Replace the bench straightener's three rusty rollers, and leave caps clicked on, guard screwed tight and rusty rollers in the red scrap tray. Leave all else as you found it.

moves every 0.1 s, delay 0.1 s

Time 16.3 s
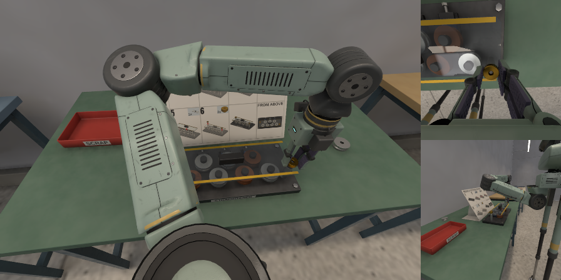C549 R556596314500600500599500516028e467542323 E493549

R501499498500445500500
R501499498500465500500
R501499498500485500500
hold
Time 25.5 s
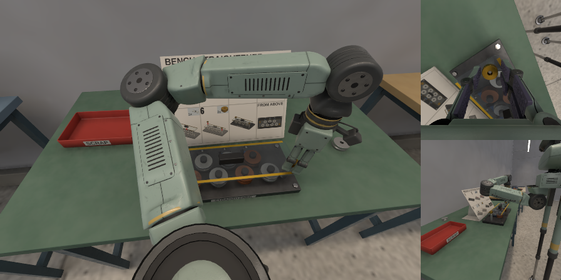C549 R557595314500600500447500415038e469552327 E493549

R500500500500560500500e501503501
R500500500500559500500e500501500
R500500500500559500500e500498499
R500500500500560500500e500499500
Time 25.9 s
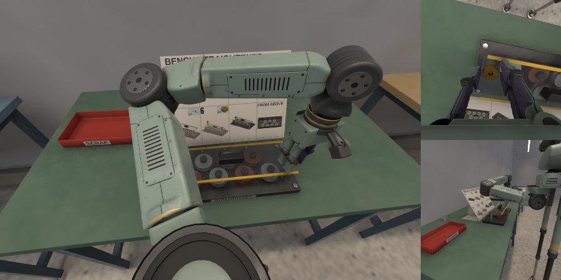C549 R557595314500600500402500482038e469552327 E493549

R500500500500558500500e501499500
R500500500500559500500e501502501
R500500500500560500500e500495498
R500500500500560500500
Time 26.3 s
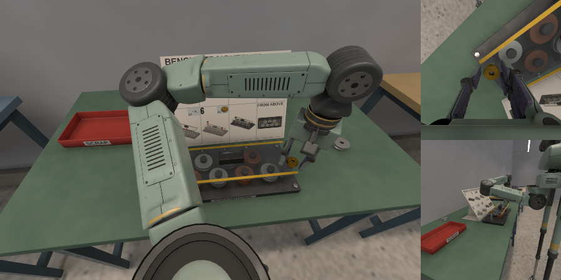C549 R557596314500600500420500560038e469552327 E493549

R500500500500555500480e504513505
R500500500500535500500
R500500500500510500500
R500500499500479500500
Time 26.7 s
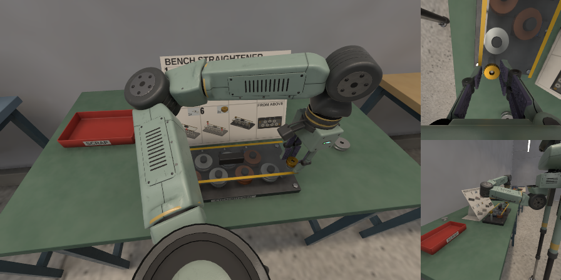C549 R556596314500600500481500598029e470555328 E493549

R500500499500455500500
R500500499500443500500
R500500499500439500500e494470487
R500500499500440500500e496473488
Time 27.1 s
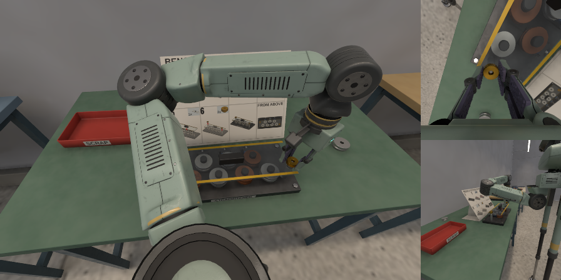C549 R556596314500600500436500577028e468549326 E493549

R500500499500440500500e498487494
R500500499500441500500e500499500
R500500499500440500500e500498499
R500500499500442500500e500501501
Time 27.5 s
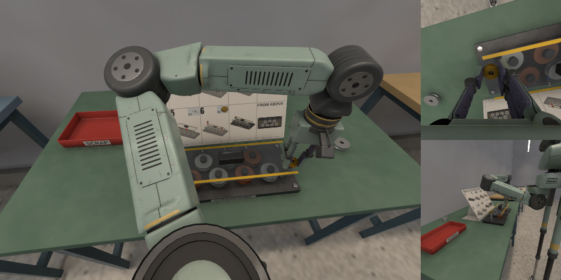C549 R557595314500600500400500503028e467543323 E493549

R500500499500442500500e500500500
R500500499500440500500e500501501
R500500498500440500500e500502501
R500500498500440500500e499500500
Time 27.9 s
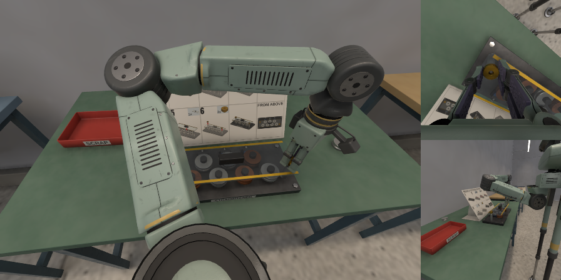C549 R557595314500600500430500429028e467543323 E493549

R500500498500440499500e499502500
R500500498500441499500e499500499
R500500498500440500500e499500500
R500500498500441500500e499495498
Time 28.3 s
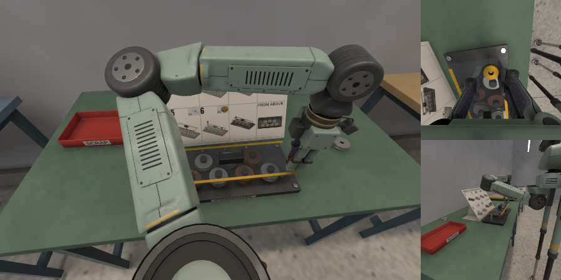C549 R557595314500600500506500400028e467543323 E493549

R500500498500440500500e500497499
R500500498500440500500e500500500
R500500498500441500500e500499500
R500500498500441500500e501502501
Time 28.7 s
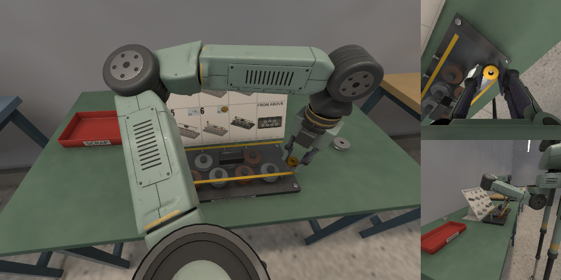C549 R556595314500600500584500446028e467542323 E493549

R500500498500440500500e500499500
R500500498500441500500e501501501
R500500498500442500500e501501501
R500500498500441500500e500498499
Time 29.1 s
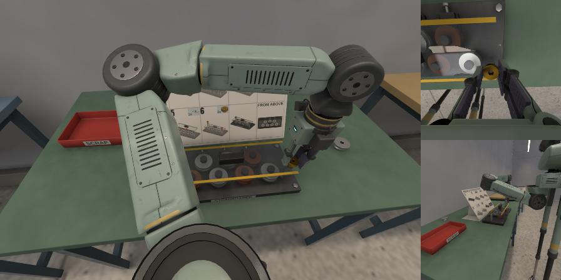C549 R556595314500600501599500516028e467542323 E493549

R500500498499444499500
R500500498500464499500
R500500498500486500500
hold
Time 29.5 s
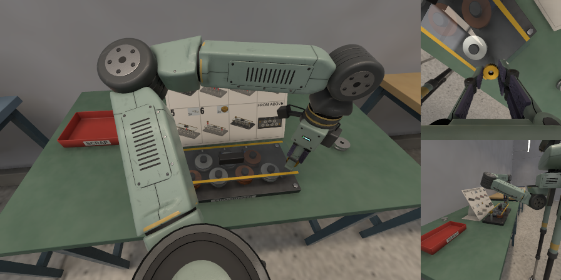C549 R556595314500600500564500577028e466539321 E493549

hold
R500500500500500500500
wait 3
R500500499500501500510
R500500498500505500500
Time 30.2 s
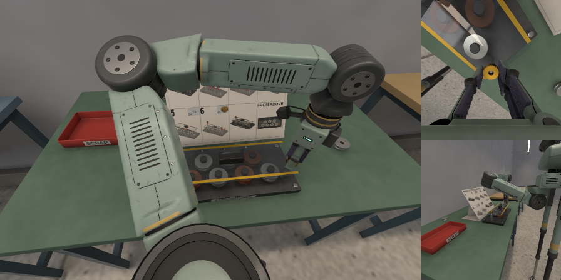C549 R556595314500600501562500578028e467538321 E493549

R500500499499524500500
R500500500499545500500
R500500500500557500500e504529514
R501500500500559500500
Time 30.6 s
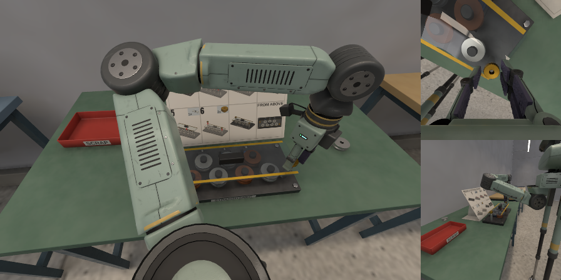C549 R556595314500600500584500555038e467542323 E493549

R501500500500559500500
R500500500500559500500e502510504
R500500500500559500500e501503501
R500500500501558500500e500498499
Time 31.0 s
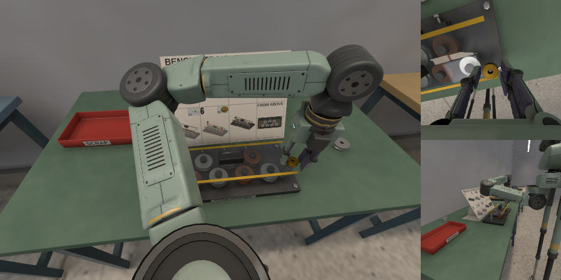C549 R557595314500600500597500475038e469552327 E493549

R500500500500558500500e499498499
R499500500500559500500e500501500
R500500500500558500500e500500500
R500501500500559500500e501502501
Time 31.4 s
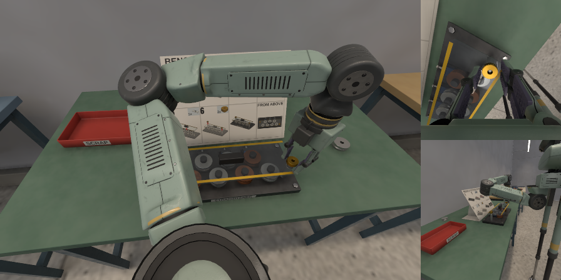C549 R556595314500600500546500411038e469551327 E493549

R500500500500559500500e499497499
R500500500500560500500e501503501
R500500500500558500500e500498499
R500500500500559500500e501501500
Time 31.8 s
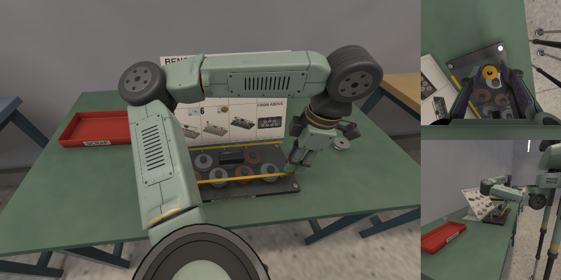C549 R556595314500600500466500406038e469551327 E493549

R500500500500559500500e500498499
R500500500500559500500e501503501
R500500501500559500500e501500500
R500500500500558500500e500497499
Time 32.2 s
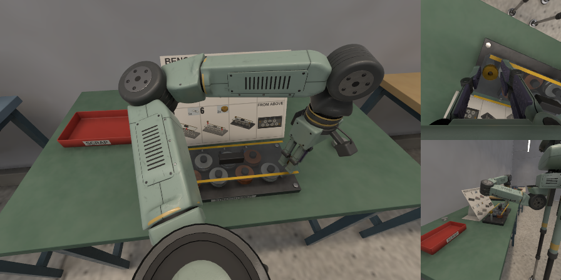C549 R556595314500600500407500463038e469551327 E493549

R500500500500559500500e500499500
R500500500500559500500e501499500
R500500500500559500500e501503501
R500500500500558500500e500497499
